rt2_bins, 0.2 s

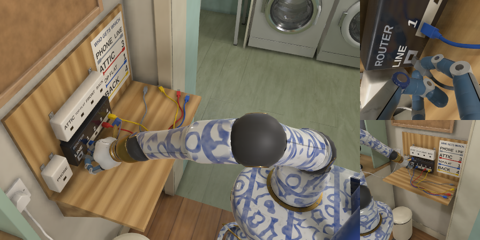R 658 127 65, 77 -9 -63, -63 9 -77, 20, tips 0 28 101, 12 3 143, -13 3 143. Base. Camera 223 568 827, 22 -65 -73, -95 -33 0

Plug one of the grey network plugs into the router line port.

0 133 128 128 128 129 128 246 128 128 128 128 128 128 128 128 128 128 128 128
